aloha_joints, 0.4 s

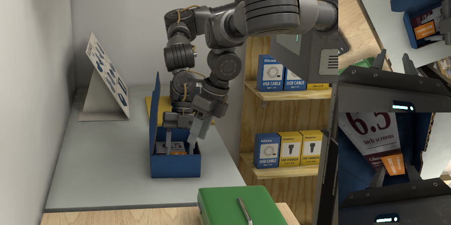R joints 78 -3 -102 84 -57 -14 85, 474 115 926, 9 33 -94, -100 5 -8, 57. L joints 106 44 -119 134 -64 -19 -41, 448 263 1040, 28 -8 -96, -58 -81 -10, 46. Torso joints 848. Camera 644 1407 1515, -10 -94 -33, -99 10 1
[1.851, 0.762, -2.070, 2.336, -1.116, -0.333, -0.716, 0.42, 1.361, -0.058, -1.781, 1.468, -0.997, -0.251, 1.485, 0.52, 0.848]

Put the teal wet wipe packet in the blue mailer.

[1.854, 0.762, -2.069, 2.339, -1.118, -0.332, -0.713, 0.42, 1.445, -0.038, -1.749, 1.614, -1.074, -0.296, 1.606, 0.88, 0.847]
